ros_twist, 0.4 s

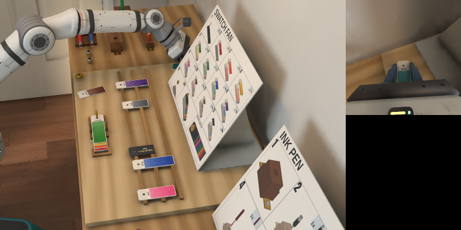R 818 373 31, 72 -1 -70, -2 -100 -1, 35. Camera 861 -1154 1003, -7 79 -61, 100 9 0

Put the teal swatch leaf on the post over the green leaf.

twist: {linear: {x: -0.090, y: -0.042, z: 0.077}, angular: {x: 0.00, y: 0.00, z: 0.09}}
gripper: {position: 0.025}
